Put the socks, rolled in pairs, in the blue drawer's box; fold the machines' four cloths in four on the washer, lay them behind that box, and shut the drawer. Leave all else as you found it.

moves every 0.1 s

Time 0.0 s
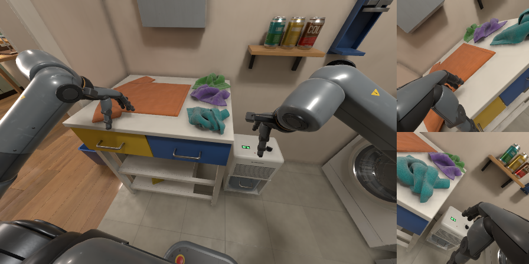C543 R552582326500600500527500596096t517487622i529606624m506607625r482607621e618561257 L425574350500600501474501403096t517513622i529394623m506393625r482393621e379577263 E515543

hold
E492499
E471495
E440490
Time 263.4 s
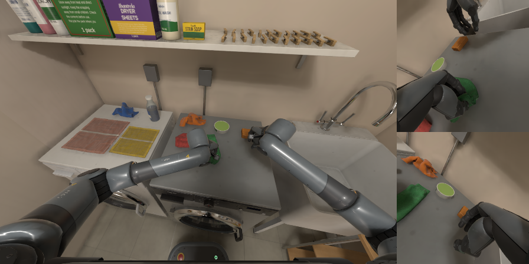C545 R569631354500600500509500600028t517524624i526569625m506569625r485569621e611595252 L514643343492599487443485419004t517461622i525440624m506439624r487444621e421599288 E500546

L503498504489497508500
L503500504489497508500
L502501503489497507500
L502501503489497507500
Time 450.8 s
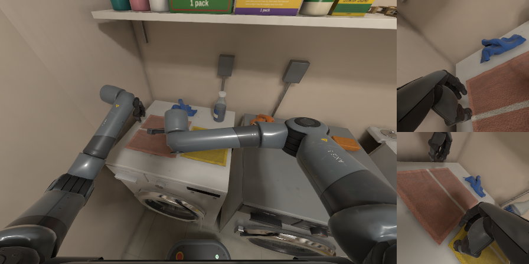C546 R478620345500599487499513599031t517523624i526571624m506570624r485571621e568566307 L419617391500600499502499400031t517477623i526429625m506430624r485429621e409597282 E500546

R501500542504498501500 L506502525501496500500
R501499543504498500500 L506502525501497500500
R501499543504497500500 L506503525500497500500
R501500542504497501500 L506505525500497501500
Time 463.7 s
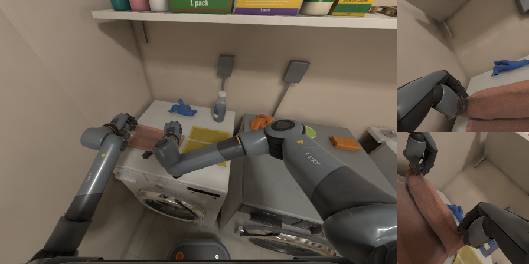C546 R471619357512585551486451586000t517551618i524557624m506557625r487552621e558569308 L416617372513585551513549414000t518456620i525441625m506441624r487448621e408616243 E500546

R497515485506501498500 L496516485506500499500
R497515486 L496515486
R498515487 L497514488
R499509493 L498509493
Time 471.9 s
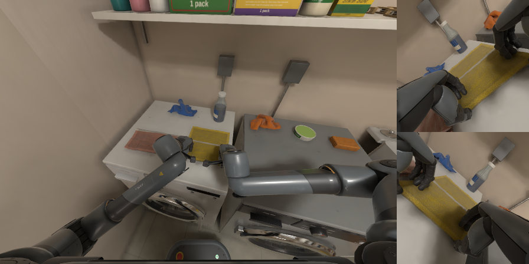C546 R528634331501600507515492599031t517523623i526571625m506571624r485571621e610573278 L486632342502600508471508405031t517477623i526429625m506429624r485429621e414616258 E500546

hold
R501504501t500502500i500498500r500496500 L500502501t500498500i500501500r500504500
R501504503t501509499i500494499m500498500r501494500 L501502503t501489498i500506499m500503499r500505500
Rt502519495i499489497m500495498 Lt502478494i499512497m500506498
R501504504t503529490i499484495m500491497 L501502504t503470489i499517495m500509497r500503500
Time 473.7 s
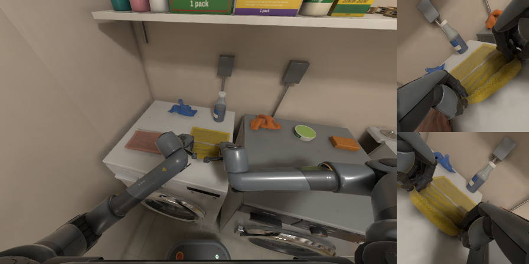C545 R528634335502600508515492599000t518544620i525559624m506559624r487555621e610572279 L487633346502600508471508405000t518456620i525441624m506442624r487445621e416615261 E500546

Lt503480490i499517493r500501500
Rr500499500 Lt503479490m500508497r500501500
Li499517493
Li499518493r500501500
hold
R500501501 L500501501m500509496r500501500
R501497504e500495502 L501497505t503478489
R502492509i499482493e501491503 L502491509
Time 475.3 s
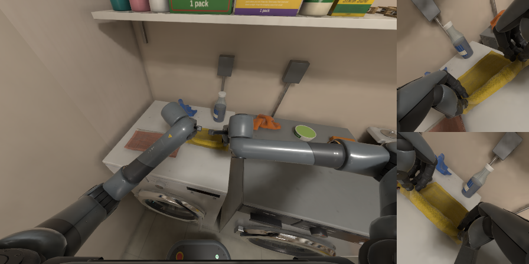C546 R532621348498600493515507599000t518543621i525558625m506558624r487553621e610563282 L490619359499600493471493405000t518456621i525441625m506442624r487448621e425608279 E500546

R504490517493500502500m500490496r500499500 L504490517493500502500
R505492518493500502500i498480492r500499500 L504492517493500502500
R505494518493500502500e494493508 L504495518493500502500
R504496517493500502500t503525488r500499500e494493508 L504497518493500502500
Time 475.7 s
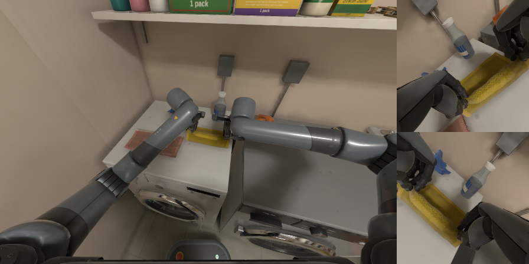C546 R534618355495598482515518597000t518543622i524558625m506557625r487552621e608559285 L492616366495598482471481406000t518456621i525441625m506443624r487448621e431601289 E500546

R504500517493500502500 L504500517493500502500
R504503517493500502500m500490495r500499500 L504502517493500502500
R504505517493500502500t504526487i498480491 L504505517494500501500
R504507517493500502500r500499500 L504507517494500501500
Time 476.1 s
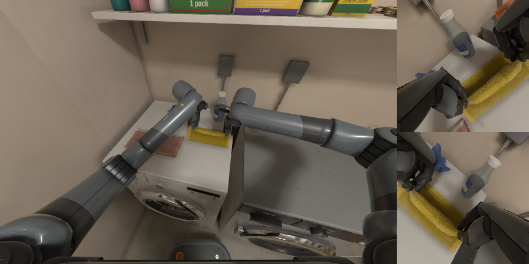C546 R536619362492595471514530594000t518543622i524558625m506557625r487551621e604559289 L494618373493596471472470409000t518456621i525442625m506443624r487448621e438594296 E500546

R504508517494500501500 L503509516494500502500
R504510516494500501500 L504510516494500502500
R504511515495500501500 L504511515495500501500e511481512
R504511514497500501500 L504512513497500501500e507481511
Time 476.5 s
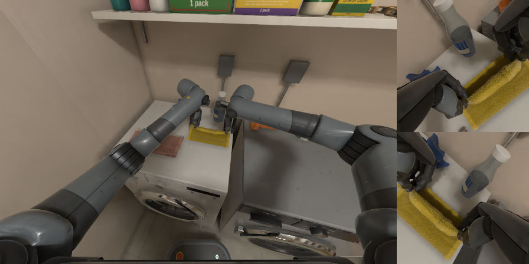C546 R537624369490592463513538591000t518543622i524558625m506557625r487550621e598561294 L495622380490592463472462412000t517456621i525442625m506443624r487448621e444586301 E500546

R504511512 L501511513e508487507
R503511512500500500500 L502510512500500500500e511490504
R503511511 L503510511
R503510509 L502510509
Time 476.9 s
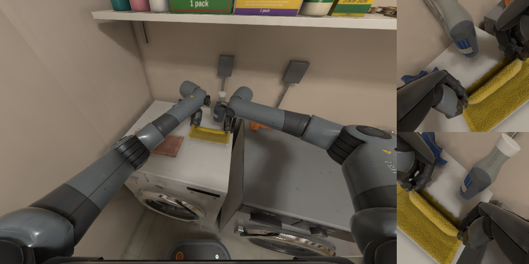C546 R539629374490592462513539591000t518543622i524558625m506557625r487550621e595563296 L496627385490592462473461412000t517456621i525442625m506443624r487448621e449580304 E500546

R502506505 L501506505
hold
hold
hold
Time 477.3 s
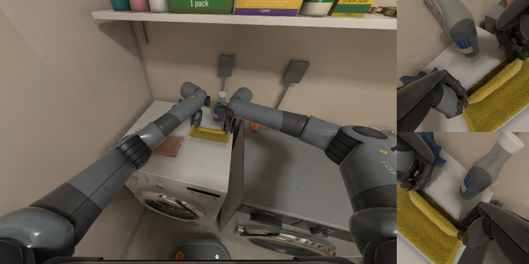C546 R539629375490592462513539591000t518543622i524558625m506557625r487550621e594564296 L497628386490592462473461412000t517456621i525442625m506443624r487448621e451579304 E500546

R500500500
hold
R500502500 L500502500
R500504499 L500504499
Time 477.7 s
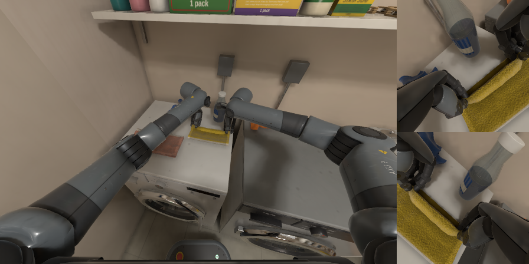C546 R539630375490592462513539591000t518543622i524558625m506557625r487550621e594564296 L497629386490592462473461412000t517456621i525442625m506443624r487448621e451580304 E500546

R500504499t503523489i499482492m500491496r500501500 L500504500t503480491i499517494m500508497r500499500
R500502501t501511495i499490496m500496498r500505500 L501501502t501491497i499509497m500503499r500496500
R500499503t500495501i500500499m500502500r499508500 L501499503t500508501i500498499m500496500r499492500
R500498503t499485502i501509500m500509500r499511500 L500499502t499516502i501492499m500490500r499487500
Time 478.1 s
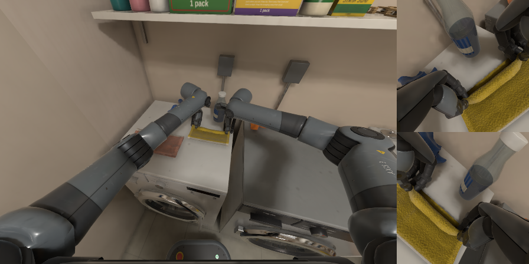C546 R539631375490592462513539591002t517540622i525559625m506559625r487556621e594565296 L497629387490592462473461412002t517459621i525441624m506441624r486442621e452579304 E500546

R501498502t499483502i501510500m500510500r499508499 L500499502t499518502i501491499m500490500r499489500
R500499502t499485501i501509500r499509500 L500499502i501492501
R500497502t500496500i500501500m500501500r500504500 L501496502t500506501r500496500
R500493501t500496500i500503500m500504500r499508501 L500493501t500504500i500496500m500496500r500495500
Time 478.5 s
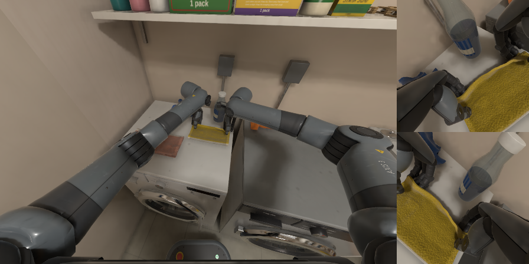C546 R539630376490592462513539591025t517526624i525567625m506567625r486565621e593564297 L497628387490592462473461412026t517475623i525432625m506432624r486433621e453578304 E500546

R501490501i500503500 L499490501i500497500
R500489501 L499489501t500502500i500498500
R498488498502497500500r500502500 L497488500503498500500
R496487495507493500500 L490488497507495500500
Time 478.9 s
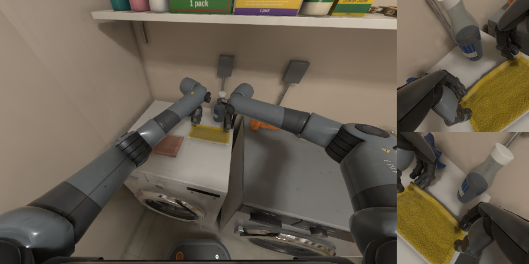C546 R539625376491593464510536593031t516523624i526570625m506571625r485571621e594563297 L496623388491593465475464410031t516477623i526429625m506429624r485429621e451577305 E500546

R494486492510491500500e516492490 L485487493510493499500
R492485491511490500500 L484486492511492499500
R492485491511489500500 L484486492511491500500
R493487491511489501500 L485487493510491500500
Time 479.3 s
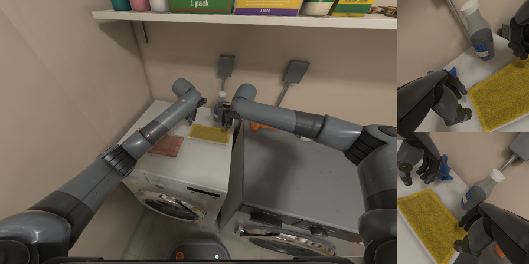C546 R536618373496598480495520598031t516523624i526570625m506571625r485571621e601560292 L489617385495598481486480403031t516477623i526429625m506429624r485429621e438587300 E500546

R496491493509492501500 L489491495508494500500
R498496497 L494496497
hold
L500500501
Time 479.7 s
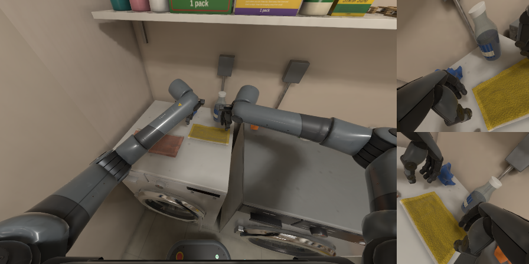C546 R535617372496599486490514599031t516523624i526570625m506571625r485571621e604559290 L486615384496599486490485402031t516477623i526429625m506429624r485429621e433590298 E500546

R500500500
R497499500501496500500 L495499497501498500500
R490500500503490500500 L485498493502496499500
R484501501504486500500 L477498491503495499500
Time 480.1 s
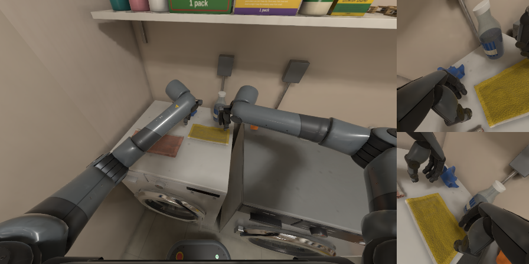C546 R532617372497599488480512597031t516523624i526570625m506571625r485571621e603560290 L482615383497599488494487401031t516477623i526429625m506429624r485429621e431592296 E500546

R483501502504485500500 L473498491503494500500
R484501502504484500500 L474499490503494500500e479508487
R485501501504484501500 L476498490503494500500e479507487
R485501501504485501500 L476498490503495500500
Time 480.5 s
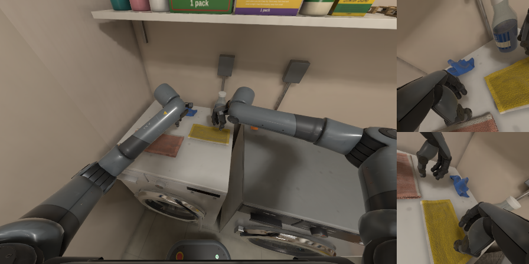C546 R525617373499600493457506590031t516523624i526570625m506571625r485571621e601561291 L471614379498600493503493400031t516477623i526429625m506429624r485429621e422596290 E500546

R484500502504485500500 L475498490503495500500
R483501502504484500500 L475498491503494499500
R483502502503484500500 L476498491503494499500
R482503502502485500500e489498509 L477498491502494500500
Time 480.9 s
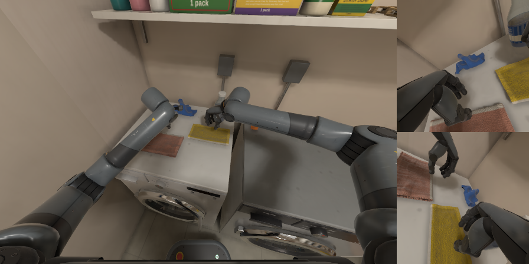C546 R519618374501600498439502579031t516523624i526570625m506571625r485571621e598561294 L462613375500600497510497401031t516477623i526429625m506429624r485429621e415599284 E500546

R479504503501485500500 L479499490502494500500
R478506504500484499500 L479499490502494500500
R477508504499484498500 L480500490501494500500
R476507505499484497500 L482500491500494500500
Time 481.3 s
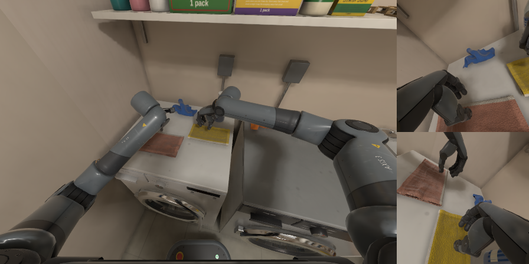C546 R508621376503600497420504560031t516523624i526570625m506571625r485571621e590562299 L452613370500600500520500402031t516477623i526429625m506429624r485429621e410601278 E500546

R476507505499484498500 L483500491500494500500
R476507505499484498500 L484499491500494500500
R476508505500484498500 L484500490500494501500
R475507505500484498500 L484500490500494501500
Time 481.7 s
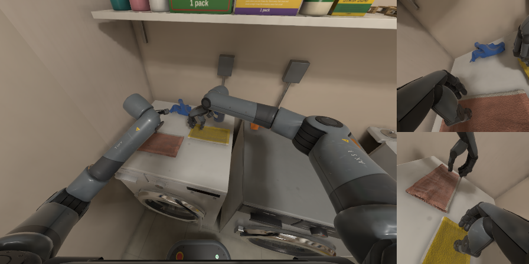C546 R497625379507600497408508539031t516523624i526570625m506571625r485571621e577563305 L444613366500600500530500404031t516477623i526429625m506429624r485429621e407603274 E500546

R475507505499484498500 L484500490500494500500
R481506503499488498500 L488500492499496500500
R491503501500494499500 L494500497499498500500
hold
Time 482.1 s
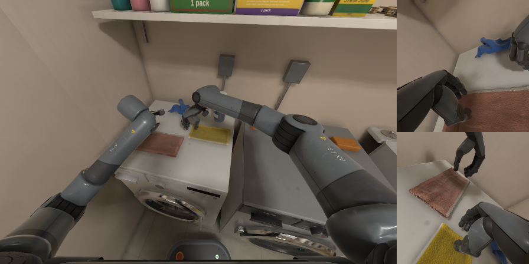C546 R491627380510599497404510525031t516523624i526570625m506571625r485571621e564565308 L440613364500600500534500406031t516477623i526429625m506429624r485429621e405603271 E500546

hold
hold
hold
hold
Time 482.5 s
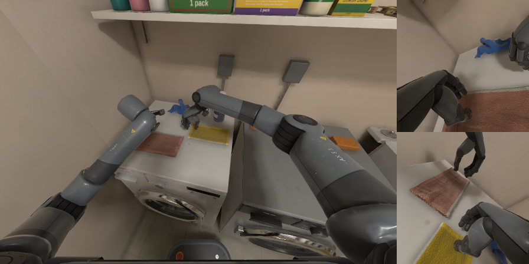C546 R491627380510599497404510525031t516523624i526570625m506571625r485571621e564565308 L440613364500600500534500406031t516477623i526429625m506429624r485429621e405603271 E500546

hold
R500499500
hold
hold
hold
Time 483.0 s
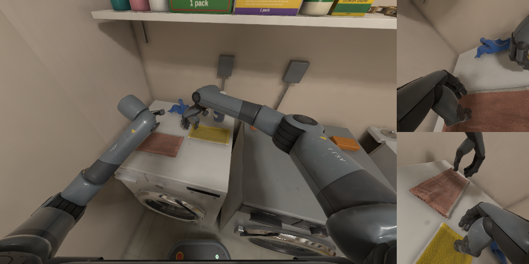C546 R491626380510599497404510525031t516523624i526570625m506571625r485571621e564564308 L440613364500600500534500406031t516477623i526429625m506429624r485429621e405603271 E500546

R501505499
R502511499
R502513500e498502500
R501512501
